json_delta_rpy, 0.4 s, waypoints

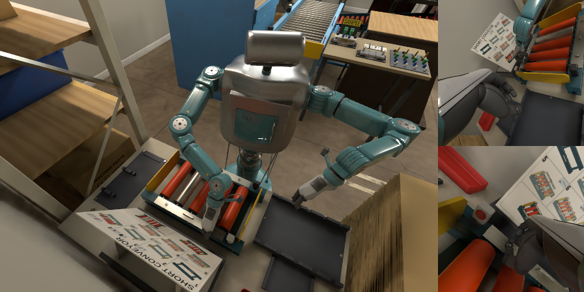R 623 -56 73, 2 0 -100, 99 -17 2, 2, tips 17 35 106, 19 58 108, 7 45 71. L 479 240 247, 0 -1 -100, -71 70 -1, 20, tips 15 -29 125, 21 -64 125, 4 -64 125. Base. Camera 897 58 941, -62 -20 -76, -31 95 1

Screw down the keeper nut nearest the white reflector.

{"right": {"position": {"x": 0.0, "y": 0.5, "z": 0.0}, "grip": 0.08, "thumb": {"thumb_x": 1.4, "thumb_y": -3.5, "thumb_z": -1.1}, "index": {"index_x": -0.4, "index_y": 5.5, "index_z": -1.1}, "middle": {"middle_x": 0.0, "middle_y": 0.0, "middle_z": -0.3}}, "left": {"position": {"x": 0.0, "y": 0.2, "z": 0.0}, "thumb": {"thumb_x": -0.1, "thumb_y": 0.4, "thumb_z": -0.4}, "index": {"index_x": 0.0, "index_y": 0.1, "index_z": 0.0}, "middle": {"middle_x": 0.0, "middle_y": 0.1, "middle_z": 0.0}}, "base": {"forward": 0.0, "left": 0.1, "turn_left": 0.0}}
